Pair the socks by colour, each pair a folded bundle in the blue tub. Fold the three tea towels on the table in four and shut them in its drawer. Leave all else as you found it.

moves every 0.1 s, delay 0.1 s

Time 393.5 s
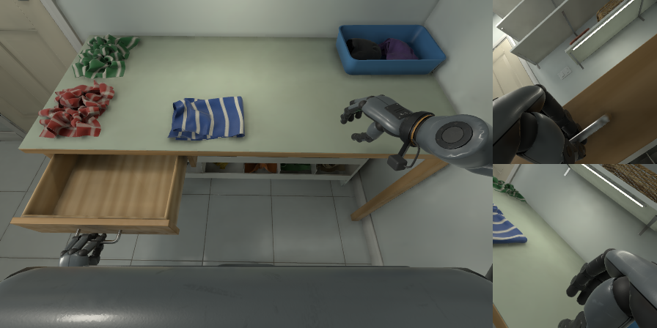C561 R566609336487594532464466587029t517524623i526570625m506570625r485569621e624525239 L395664281501558582500582442000t516460623i524448625m506451623r487447620e442600185 E500560

L502499489t506475489i498520491r500501500
L502499485
L502499482
L502499482
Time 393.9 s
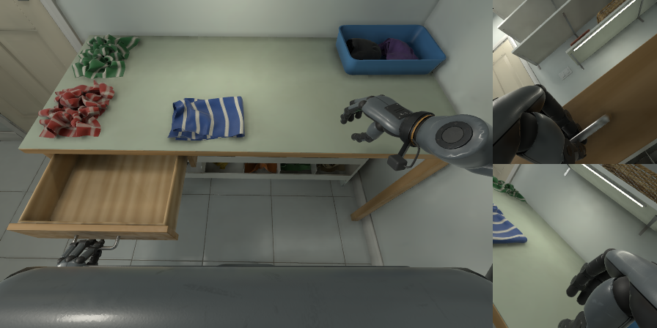C561 R566609336487594532464466587029t517524623i526570625m506570625r485569621e624525239 L395664276501558582499582442000t517460623i524448625m506451623r487447621e443599184 E500560

L502500482e503494494
L502500482e502494494
L502500482e503495495
L502500483e504495496
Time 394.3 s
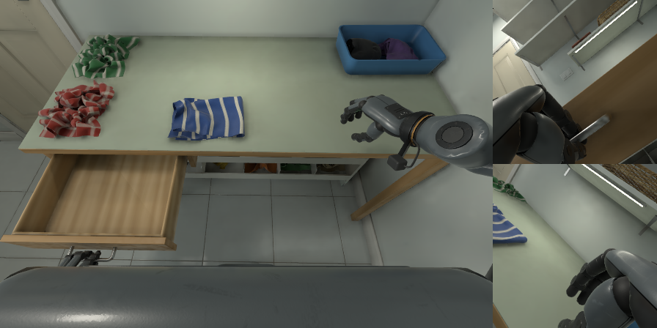C561 R566609336487594532464466587029t517524623i526570625m506570625r485569621e624525239 L395664268501558582500582442000t517460623i524448625m506452623r487447621e444597181 E500560

L502500487e503496497
L503500492e502498498
L503500496e502499499
Le501499499
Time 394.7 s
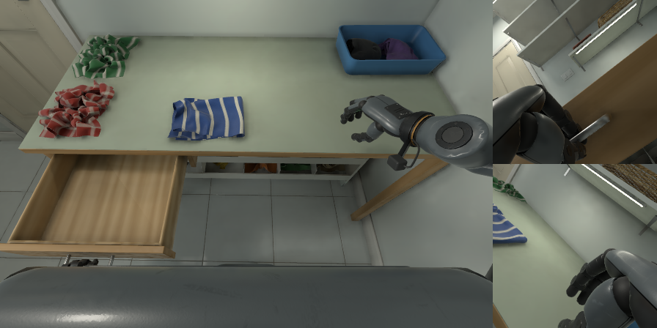C561 R566609336487594532464466587029t517524623i526570625m506570625r485569621e624525239 L395664265501558582500582442000t517460623i524448625m506452623r487447621e445596181 E500560

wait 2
Lt503487495i499510496m500502499
Lt500499500i500501500m500501500r500501500
Lt500501500i500499500m500499500r500499500
Lt500501500i500498500m500498500r500498500
Lt500501500i500498500m500497500r500497500
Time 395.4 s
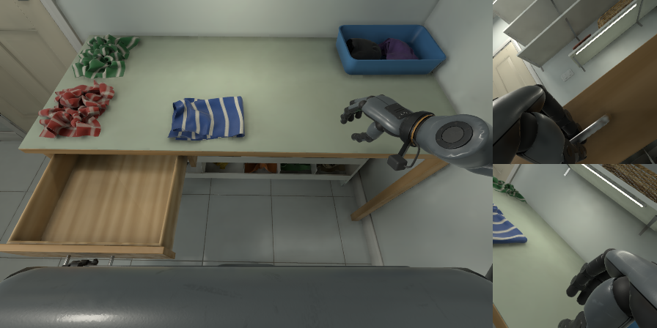C561 R566609336487594532464466587029t517524623i526570625m506570625r485569621e624525239 L395664265501557582499582443000t516463624i524446626m506451623r487447621e444596181 E500560

Lt501501499i500498499m500497500r500496500
Lt501508499i501488498m500490500r499492500
Lt501515499i502482497m500489500r499489500
Lt500512500i501485499m500488501
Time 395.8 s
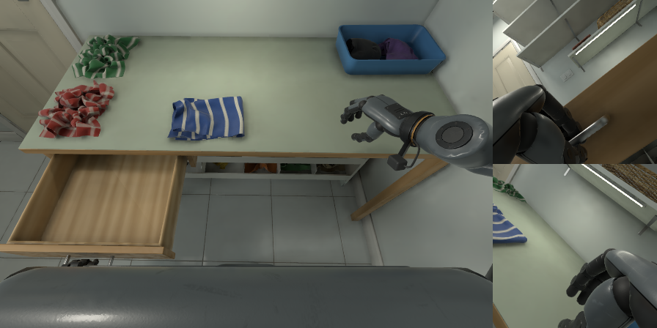C561 R566609336487594532464466587029t517524623i526570625m506570625r485569621e624525239 L395664265501558582499582442014t517470623i525437624m506442623r486438621e444596181 E500560

Lt500505501i501493501m500490502r499492500
Li500500501
Lm500496501
hold
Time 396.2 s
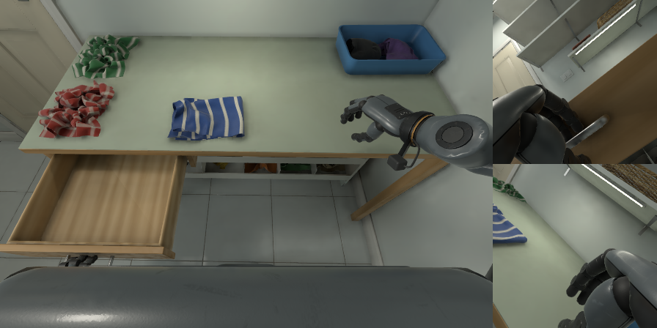C561 R566609336487594532464466587029t517524623i526570625m506570625r485569621e624525239 L395664265501558582499582442028t517476624i526431625m506432625r485431621e444596181 E500560

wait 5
L500498496t500505500i500495500m500495500r500495500
L500496491t500507500i501493500m500493500r499494500
L500492483
L499489478
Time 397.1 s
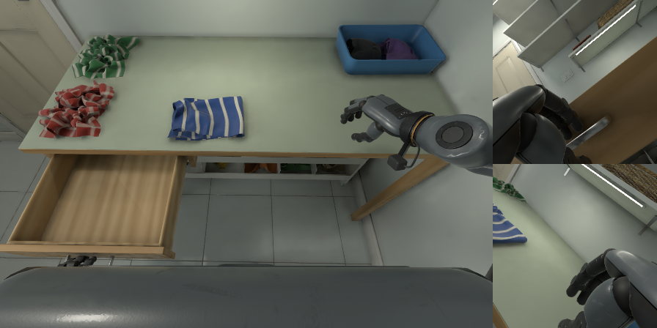C561 R566609336487594532464466587029t517524623i526570625m506570625r485569621e624525239 L395662261501558582499582442039t517481624i526425625m506425625r485425621e446594179 E500560

L498486480r500499500
L497484486
L495481493501504500500e492489491
L491479498501509500500
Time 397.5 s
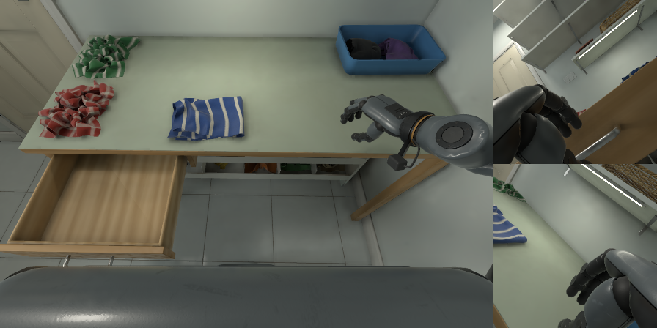C561 R566609336487594532464466587029t517524623i526570625m506570625r485569621e624525239 L394657254501558582499582442042t517482624i526424625m506424625r485424621e446589175 E500560

L487476502500513500500
L484473504500514500500e476495498
L483472506500513500500e479499502
L484472507500513500500e480503505
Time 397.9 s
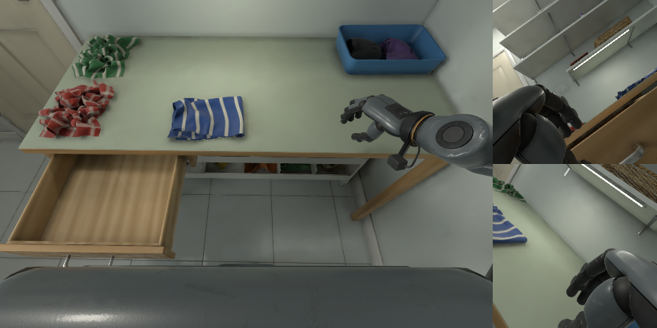C561 R566608336487594532464466587029t517524623i526570625m506570625r485569621e624525239 L389645255517557580488582444042t517482624i526424625m506424625r485424621e436586174 E500560

L487475508500513500500e482506507
L490479510500513500500e484508509
L495483516499510500500e490509508
L500486523497506501500e497511508
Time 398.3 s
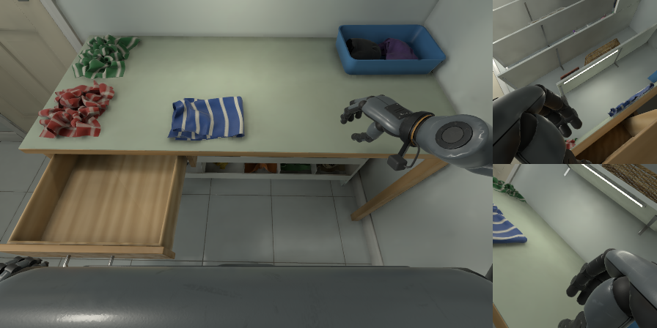C561 R566609336487594532464466587029t517524623i526570625m506570625r485569621e624525239 L384635259531558575477582447042t517482624i526424625m506424625r485424621e429589177 E500560

L502488532496504502500e499513511
L504488540496504502500e498517516
L505489547496504502500e492516517
L506491551496504502500e483511515
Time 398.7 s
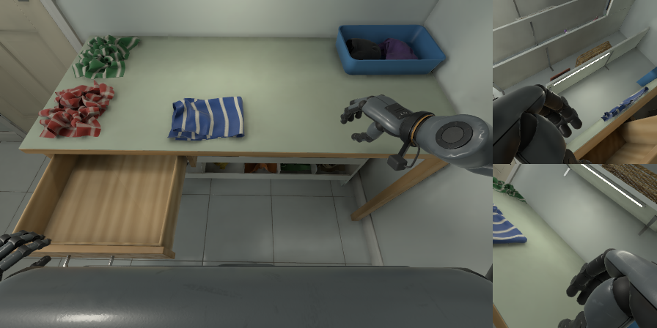C561 R566609336487594532464465587029t517524623i526570625m506570625r485569621e624525240 L386630274535563569472578444042t517482624i526424625m506424625r485424621e427596183 E500560

L507491552497504503500e477507515
L509491551497504503500
L510491549496504502500
L511491545496504502500
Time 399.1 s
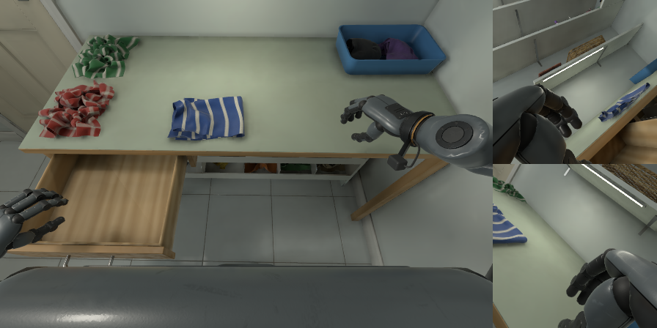C561 R566609336487594532464466587029t517524623i526570625m506570625r485569621e624525239 L389626297538568563465574442042t517482624i526424625m506424625r485424621e417599191 E500560

L512491540496504504500
L515491535495505505500e475495514
L520490531494505505500
L524490529494505505500
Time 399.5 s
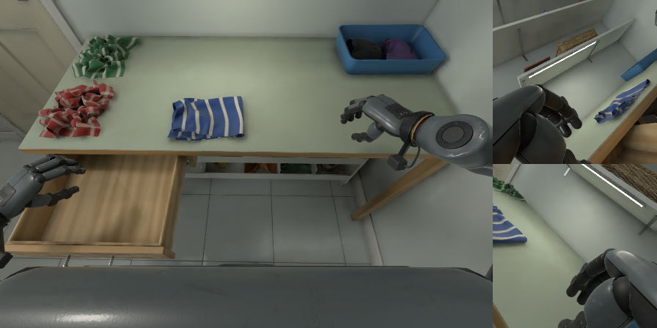C561 R566609336487594532464466587029t517524623i526570625m506570625r485569621e624525239 L395622313538574555457567440042t517482624i526424625m506424625r485424621e406598199 E500560

L529490529494506506500
L533489529494506506500
L536489527494505506500
L538490526495505505500e475488523
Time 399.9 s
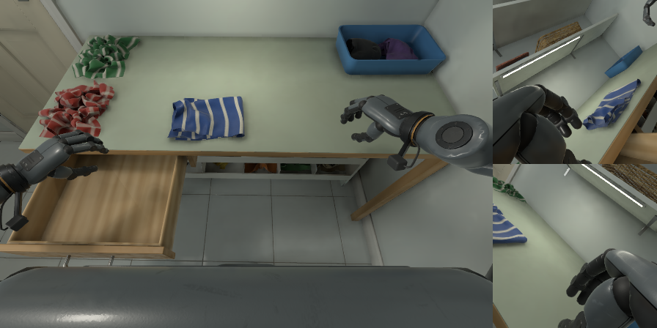C561 R566609336487594532464466587029t517524623i526570625m506570625r485569621e624525239 L409618326536582545446557438042t517482624i526424625m506424625r485424621e396594207 E500560

L540490526495506505500e474488529
L542491526494506506500
L542492525494506506500
L542492524494506506500
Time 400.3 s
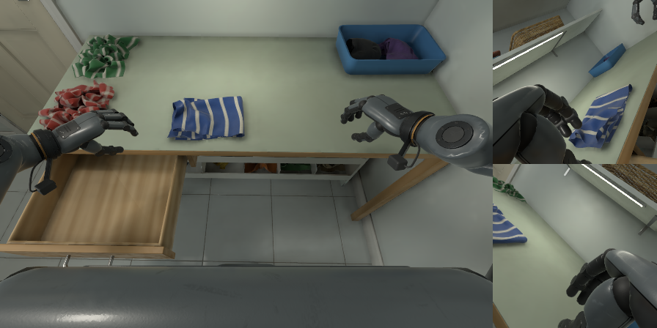C561 R566608336487594532464466587029t517524623i526570625m506570625r485569621e624525239 L426614337532588534436547439042t517482624i526424625m506424625r485424621e385589222 E500560

L542493523494506505500
L541494522495505505500
L538496522495506506500
L536498522495507506500
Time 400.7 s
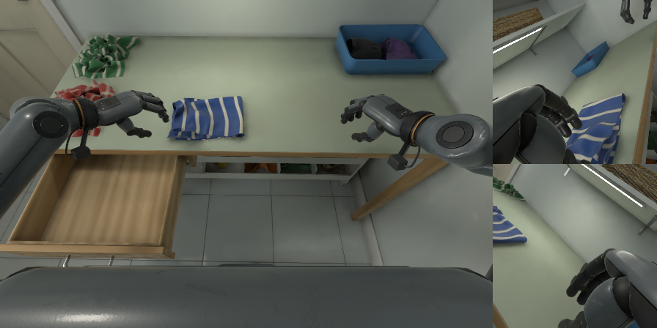C561 R566608336487594532464466587029t517524623i526570625m506570625r485569621e624525239 L444611346527593523428536441042t517482624i526424625m506424625r485424621e382586243 E500560

L534500521496508506500
L533502520497510506500
L532503519498512506500
L532504519498512505500
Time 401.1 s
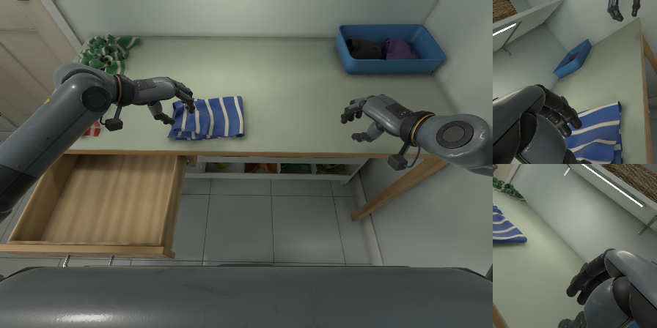C561 R566608336487594532464466587029t517524623i526570625m506570625r485569621e624525239 L459612355521597514417525450042t517482624i526424625m506424625r485424621e386586264 E500560

L531506519498512506500
L531507518498512506500
L531509517498512506500
L530510516498512506500
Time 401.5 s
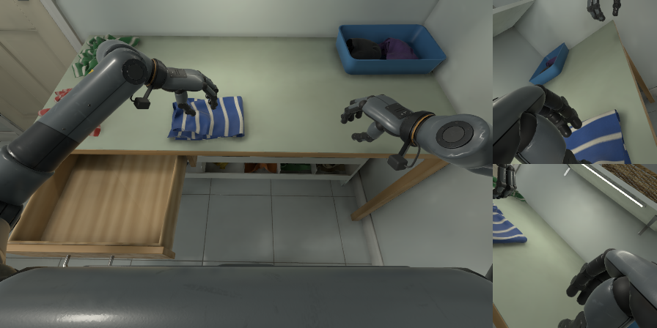C561 R566608336487594532464466587029t517524623i526570625m506570625r485569621e624525239 L472615363514599507408516465042t517482624i526424625m506424625r485424621e397586282 E500560

L530511516498511506500
L529513516498511506500
L529514515499512506500
L528514513499511505500
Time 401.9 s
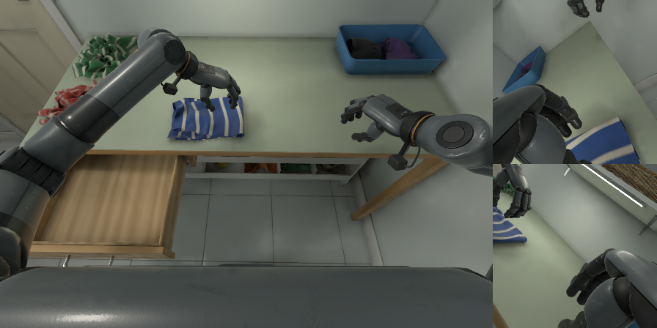C561 R566608336487594532464466587029t517524623i526570625m506570625r485569621e624525239 L485621370505600502402506482042t517482624i526424625m506424625r485424621e412583296 E500560

L520511509499508504500
L512506505499505503500
L505502502
hold
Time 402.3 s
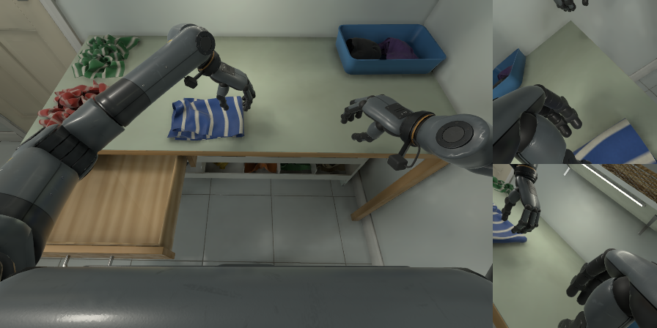C561 R566609336487594532464466587029t517524623i526570625m506570625r485569621e624525239 L493625373500600500400500493042t517482624i526424625m506424625r485424621e420581301 E500560

hold
hold
L500503501t500502500i500498500m500498500r500498500
L499506501t500508500i501493500m500492500r499492500
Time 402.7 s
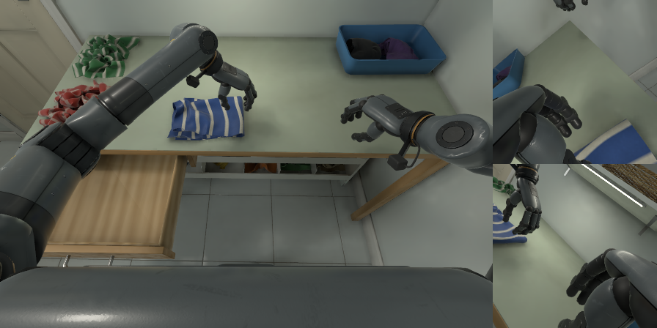C561 R566608336487594532464466587029t517524623i526570625m506570625r485569621e624525239 L493625374500600500400500493042t517482624i526424625m506424625r485424621e420582301 E500560

L498510500500500501500t500511500i501489500m500489500r499489500
L498513501500500502500
L498515501500500502500
L498516501500500502500
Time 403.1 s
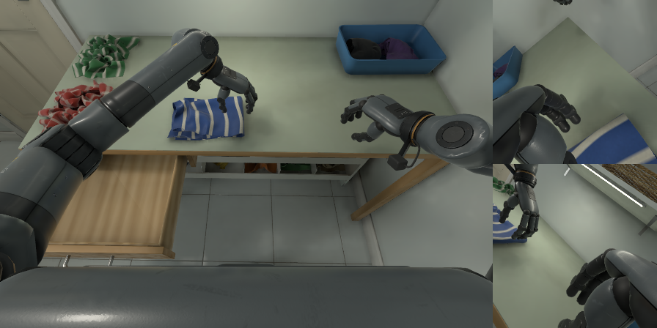C561 R566608336487594532464466587029t517524623i526570625m506570625r485569621e624525239 L492630374498600500400498492062t517492624i527413625m506414625r484414621e421583301 E500560

L498516501500500502500
L498515501500500502500
L499511501
L499507500
